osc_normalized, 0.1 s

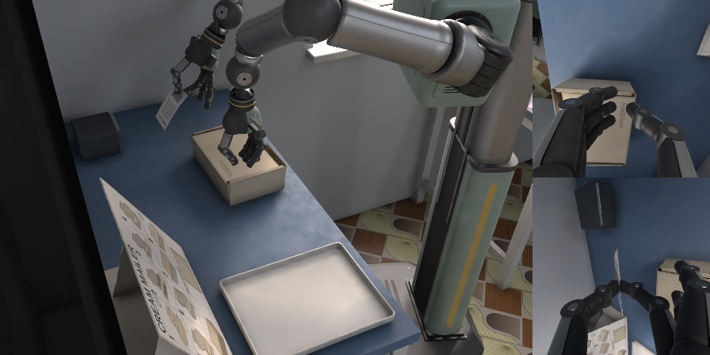R 666 -166 1009, 55 22 -81, -74 -31 -59, 0, tips 0 -10 143, 23 78 145, 0 1 144, -23 80 145. L 518 63 950, 4 2 -100, 91 40 4, 13, tips 0 16 145, 23 -14 147, 0 -14 147, -23 -14 147. Base. Camera 548 1230 1820, -6 -78 -62, -100 7 1

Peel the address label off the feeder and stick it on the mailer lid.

[-0.121, 0.062, -0.002, -0.004, 0.012, 0.003, 1.00, 0.000, 0.000, 0.000, 0.000, 0.000, 0.000, 0.000, 0.000, 0.000, 0.000, 0.000, 0.000, 0.000, 0.000, 0.000, 0.000, 0.000, 0.000, 0.80, 0.000, 0.000, 0.000, 0.000, 0.000, 0.000, 0.000, 0.000, 0.000, 0.000, 0.000, 0.000, 0.000, 0.000, 0.000]
